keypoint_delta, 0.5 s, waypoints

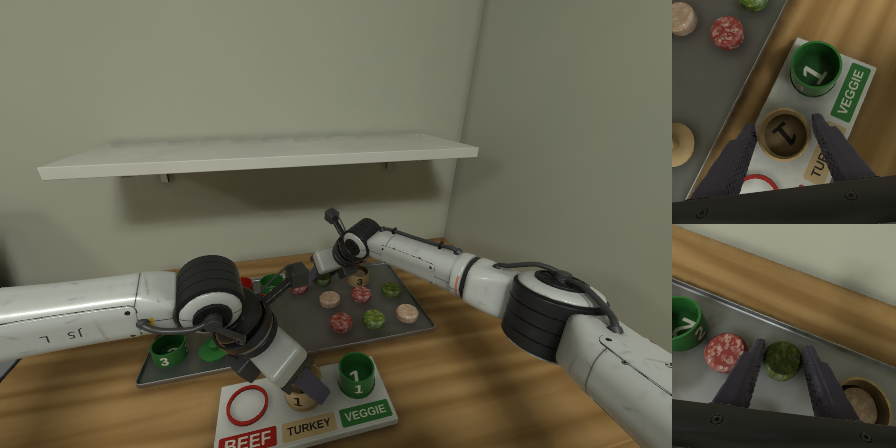R -36 434 642, -35 72 60, 87 0 49, 47. L -50 417 320, 30 90 32, 72 0 -69, 67. Base. Camera 466, 0 41 91, 100 0 0

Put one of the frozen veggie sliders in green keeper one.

R516458435501499499492499498 L485448519503497513495497504
